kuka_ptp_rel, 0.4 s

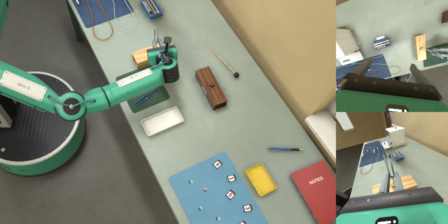R joints 62 15 -60 51 -57 76 -86, 709 16 137, -23 90 -37, 97 25 0, 14. L joints 93 38 -82 82 -89 101 -136, 678 240 288, 0 0 -100, 0 -100 0, 110. Torso joints 628. Camera 728 -947 1377, 2 46 -89, 100 1 3

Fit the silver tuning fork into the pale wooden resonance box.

R: PTP_REL {A1 0.03, A2 -0.34, A3 0.02, A4 -0.69, A5 0.09, A6 0.32, A7 -0.53}
R: GRIP(0.0)
L: PTP_REL {A1 -0.02, A2 -0.04, A3 -0.01, A4 -0.12, A5 -0.01, A6 -0.01, A7 -0.08}
